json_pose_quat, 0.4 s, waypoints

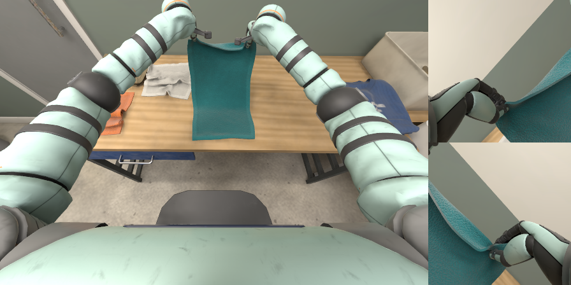R 736 -138 1048, 37 0 -93, 93 -1 37, 1, tips 14 32 104, 17 46 104, 5 45 104. L 737 81 1067, 37 0 -93, -93 0 -37, 0, tips 17 -38 102, 19 -46 105, 7 -43 104. Base. Head 0 57. Camera 111 0 1382, 46 0 -89, 0 -100 0
{"right": {"position": [0.736, -0.138, 1.048], "rotation": [0.134, 0.697, 0.692, 0.135], "gripper": 0.001, "thumb": [0.014, 0.032, 0.104], "index": [0.017, 0.046, 0.104], "middle": [0.005, 0.045, 0.104]}, "left": {"position": [0.737, 0.081, 1.067], "rotation": [0.134, -0.693, 0.695, -0.133], "gripper": 0.000, "thumb": [0.017, -0.038, 0.102], "index": [0.019, -0.046, 0.105], "middle": [0.007, -0.043, 0.104]}, "base": [0.000, 0.000, 0.000], "head": [0.001, 1.000]}

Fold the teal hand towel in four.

{"right": {"position": [0.754, -0.138, 1.062], "rotation": [0.155, 0.692, 0.687, 0.156], "gripper": 0.000, "thumb": [0.019, 0.070, 0.081], "index": [0.016, 0.022, 0.091], "middle": [0.004, 0.035, 0.098]}, "left": {"position": [0.755, 0.081, 1.081], "rotation": [0.156, -0.689, 0.691, -0.155], "thumb": [0.019, -0.068, 0.082], "index": [0.016, -0.022, 0.091], "middle": [0.005, -0.033, 0.098]}, "head": [-0.002, 0.999]}
